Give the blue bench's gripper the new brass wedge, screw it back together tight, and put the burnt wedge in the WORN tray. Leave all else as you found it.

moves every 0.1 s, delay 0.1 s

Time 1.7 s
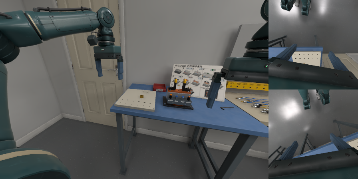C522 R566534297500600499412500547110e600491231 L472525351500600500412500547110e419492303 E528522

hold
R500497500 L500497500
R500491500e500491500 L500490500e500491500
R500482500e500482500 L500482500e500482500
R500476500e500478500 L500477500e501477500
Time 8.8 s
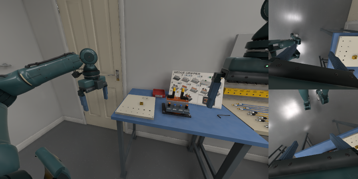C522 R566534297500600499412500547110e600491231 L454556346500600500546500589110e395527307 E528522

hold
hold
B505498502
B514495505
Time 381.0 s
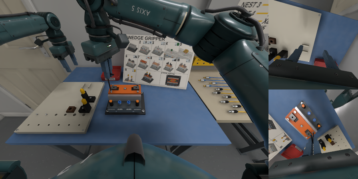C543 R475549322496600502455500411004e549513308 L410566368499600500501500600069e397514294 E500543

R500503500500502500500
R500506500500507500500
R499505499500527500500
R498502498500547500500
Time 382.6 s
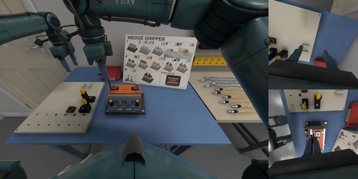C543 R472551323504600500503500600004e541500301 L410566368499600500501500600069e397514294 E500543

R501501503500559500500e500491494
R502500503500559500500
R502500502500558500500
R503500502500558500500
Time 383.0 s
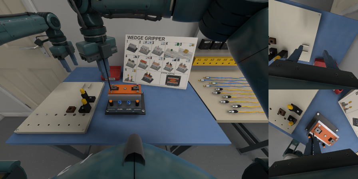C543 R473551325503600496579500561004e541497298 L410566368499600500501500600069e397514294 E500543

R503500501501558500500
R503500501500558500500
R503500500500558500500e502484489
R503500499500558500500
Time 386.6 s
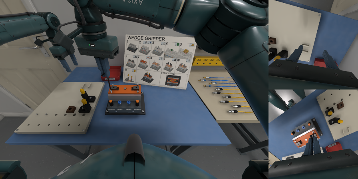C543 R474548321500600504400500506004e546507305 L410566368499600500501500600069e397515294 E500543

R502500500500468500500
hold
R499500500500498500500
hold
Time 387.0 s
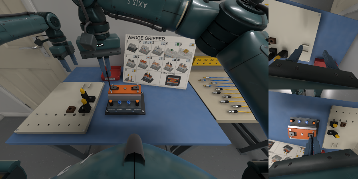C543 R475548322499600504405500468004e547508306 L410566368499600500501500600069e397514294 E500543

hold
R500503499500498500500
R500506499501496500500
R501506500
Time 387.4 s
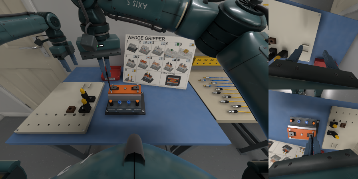C543 R475549321498600504406500465004e548509306 L410566368499600500501500600069e397514294 E500543

R501505501500499500500
R500505501500501500500
R499506500500507500500
R498504499500526500500
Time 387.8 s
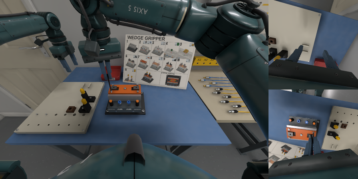C543 R475551322499600505405500468004e548510306 L410566368499600501501500600069e397514294 E500543

R497503499499544500500
R497502500499553500500
R497502500500556501500
R497502501500556501500e494490494
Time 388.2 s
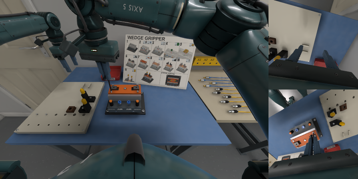C543 R474551322502600505408500540004e545506305 L410566368499600500501500600069e397514294 E500543

R497502502499556500500
R498502502499556500500
R498502502500555500500
R499502502500555500500
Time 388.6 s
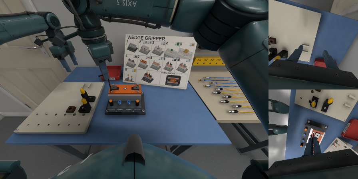C543 R473551323504600501467500594004e542503302 L410566368499600500501500600069e397514294 E500543

R500502503500556500500
R500502503500556500500
R501502503500556500500e499490495
R502502502500556500500
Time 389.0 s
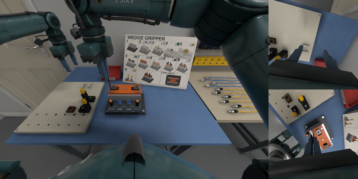C543 R473551324504600498548500588004e541500300 L410566368499600501502499600069e397514294 E500543

R502502502500556500500
R502502502500555500500
R503502501499555500500
R503502501499556500500
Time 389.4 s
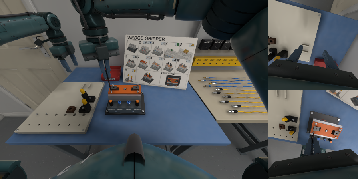C543 R474551325501600496597500524004e543496299 L410566368499600501501499600069e397515294 E500543

R503502500500556500500e502486490
R503502499500555500500
R503502498500555500500
R502502498499556500500
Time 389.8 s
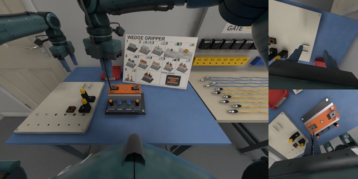C543 R475551325497600497583501445004e544490294 L410566368499600500501500600069e397514294 E500543

R502502498499556500500
R501502497499555500500
R500502497499555500500
R500502496499555500500e489483480
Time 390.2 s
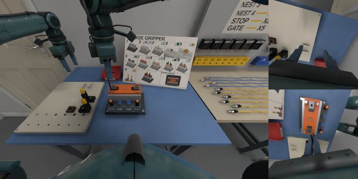C543 R476551324495600499515500401004e543483288 L410566368499600501501500600069e397514294 E500543

R499501497500548500500e489485481
R499495499500509499500
R500490502500468500500
R500492503499448500500
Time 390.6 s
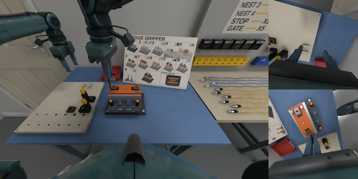C543 R476549323496600500499500400004e542481286 L410566368499600500501500600069e397514294 E500543

R500497503500445500500
R498499502500445500500
R498500502501445500500
R498500502501445500500
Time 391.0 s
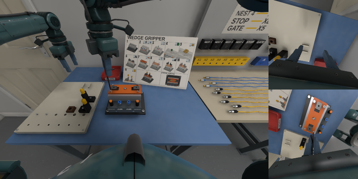C543 R475548324497600497573500432004e544488293 L410566368499600500501500600069e397514294 E500543

R497500502500445500500
R497500501500444499500e494512508
R497500500501444499500
R497500499501445500500
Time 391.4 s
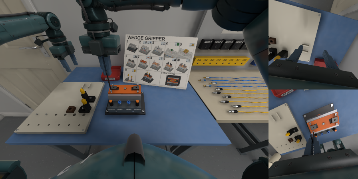C543 R474548325501600496600500509004e543494297 L410566368499600501501499600069e397514294 E500543

R497501498500445500500
R497500498500445500500
R498500498500445500500
R499500497500445500500
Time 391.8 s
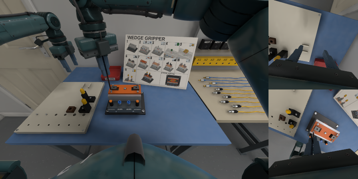C543 R473548324503600498561500579004e541499300 L410566368499600500501500600069e397514294 E500543

R499500497500444499500e499506503
R500500497500444499500
R500500497500445500500
R501500497500445500500
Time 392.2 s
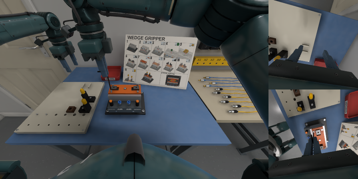C543 R473548323504600501482500598004e542502302 L410566368499600500501500600069e397514294 E500543

R501500497500445500500
R501500498500445500500
R503501498500445499500e507505504
R503501499500444499500
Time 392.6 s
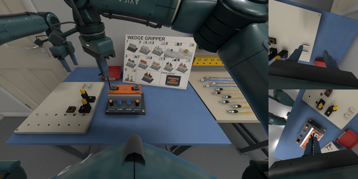C543 R473548322502600504415500553004e545505304 L410566368499600500501500600069e397514294 E500543

R503500499500444500500
R503500500500445500500
R503500501500449499500
R501500500500468499500
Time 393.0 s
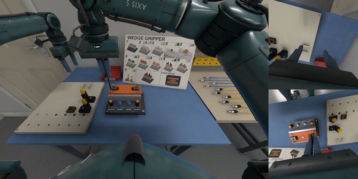C543 R475548322499600504403500474004e547509306 L410566368499600500501500600069e397515294 E500543

R500500500500488500500
hold
hold
R500503500500506500500
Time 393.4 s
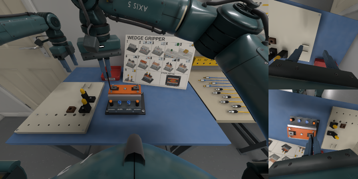C543 R475548322498600504407500464004e548510306 L410566368499600500501500600069e397515294 E500543

R500507500500511500500
R500508500500510500500
R499507500500510500500
R498504499500527500500
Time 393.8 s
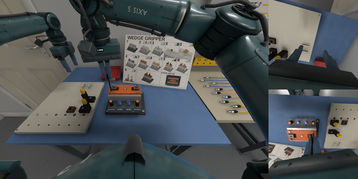C543 R475551322499600505402500479004e548510307 L410566368499600500501500600069e397515294 E500543

R497502499500547500500
R497502500500556500500e492489494
R497502501499559500500
R497502502499559500500
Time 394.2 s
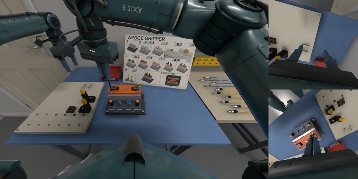C543 R473551322503600504415500553004e545506304 L410566368499600500501500600069e397515294 E500543

R497502502500559500500
R498501503500559500500
R499501503500559501500
R500501503500559501500e497491495
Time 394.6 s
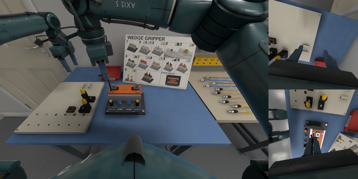C543 R473551323505600500488500599004e542503303 L410566368499600500501500600069e397514294 E500543

R500501503500558500500
R501501503500558500500
R501501503500558500500
R502501503500559500500
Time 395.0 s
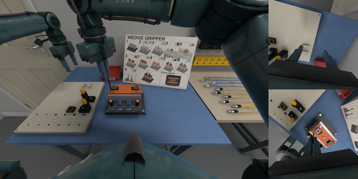C543 R473551324503600496568501573004e542500301 L410566368499600501501500600069e397514294 E500543

R503501502500559500500
R503501501500558500500e505487493
R503501501500558500500
R503501500500558499500
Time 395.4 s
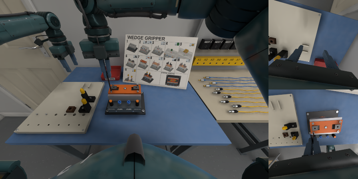C543 R474551325499600495600501494004e544495298 L410566368499600501501499600069e397514294 E500543

R503501499500559500500
R503501499500559500500
R503501498500558500500
R502501497499558500500e497481483
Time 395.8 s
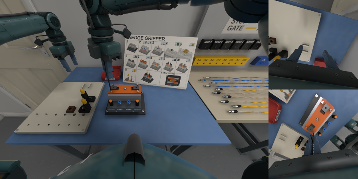C543 R475551324496600497559501419004e545488293 L410566368499600500501500600069e397514294 E500543

R501501497499558500500
R500501497500558499500
R500500497500551499500
R500494499500511500500
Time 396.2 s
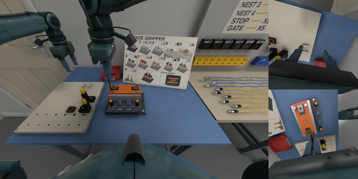C543 R476551323495600501479500402004e542481285 L410566368499600500501500600069e397514294 E500543

R500489502500468500500
R500491503499448500500
R499497503500445500500
R498499503500445500500
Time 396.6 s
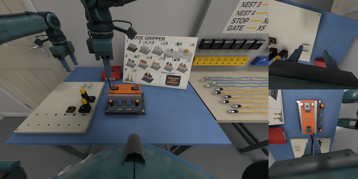C543 R476548324495600498540500409004e545486291 L410566368499600500501500600069e397514294 E500543

R498500503501445500500
R498501502501445500500
R497500502500445500500
R497500501500444499500
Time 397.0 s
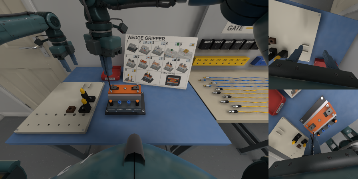C543 R475548325498600495595500468004e544493297 L410566368499600501501499600069e397514294 E500543

R497500500501444500500e494509506
R497500499501445500500
R497500498500445500500
R497501498500445500500
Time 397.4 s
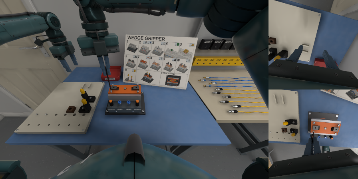C543 R473548324502600496587500549004e542498299 L410566368499600501501499600069e397514294 E500543

R498500498500445500500
R499500498500445500500
R499500497500445500500
R499500497501444500500
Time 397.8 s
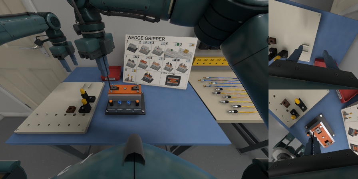C543 R473548323504600499523500597004e541501301 L410566368499600500501500600069e397514294 E500543

R500500497501444500500e503504503
R501500497500445500500
R502500497500445499500
R502500498500445499500
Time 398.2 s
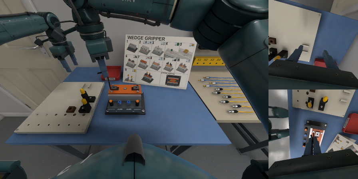C543 R473548322504600503443500582004e543504303 L410566368499600500501500600069e397514294 E500543

R502500498500445500500
R503500498500445500500
R503500499500444499500
R503500500500444499500
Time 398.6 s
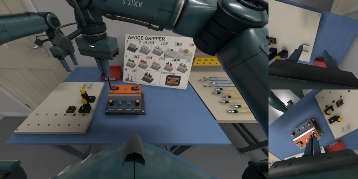C543 R474548321501600505401500512004e546508305 L410566368499600500501500600069e397514294 E500543

R503500501500449500500e508505503
R502501501500468500500
hold
R500500499500498499500
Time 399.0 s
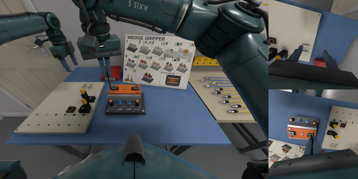C543 R475548322498600504407500464004e548509306 L410566368499600500501500600069e397514294 E500543

hold
R500500500500500500500
hold
R500503500500498501500
R500507500500496501500
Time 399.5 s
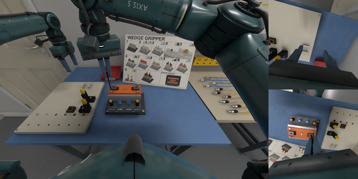C543 R475548322498600505407500463004e548510306 L410566368499600500501500600069e397514294 E500543

R500508500500499500500
R499507500500506500500
R498504500500525500500
R497501499500545500500
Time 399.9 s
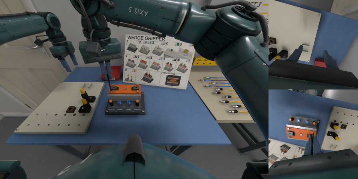C543 R475551322498600505405500469004e548510307 L410566368499600500501500600069e397514294 E500543

R497501500500554500500
R497501500500555501500
R497501501500556501500
R497501502500556501500
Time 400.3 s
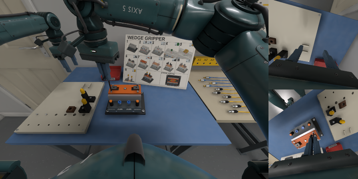C543 R473551322502600505411500546004e545507305 L410566368499600500501500600069e397514294 E500543

R497501503499555500500
R498501503500555501500
R499501503500556501500
R499501503500556500500e497491494
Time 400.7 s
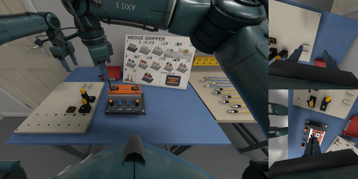C543 R473551323505600501475500597004e542504303 L410566368499600500501500600069e397514294 E500543

R500501503500555500500
R501501503501555500500
R502501503500555500500
R502501503500556500500
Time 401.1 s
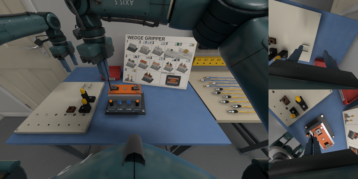C543 R473551324504600497555500584004e541501301 L410566368499600500501500600069e397514294 E500543

R503501503500556500500
R503501502500555500500
R503500501500555500500
R503500500500555500500e505486492
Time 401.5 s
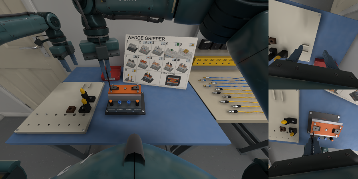C543 R474551325501600494599500516004e543497300 L410566368499600501501499600069e397514294 E500543

R503500500500555500500
R503500499500556499500
R503500498500556499500
R502500498500555499500
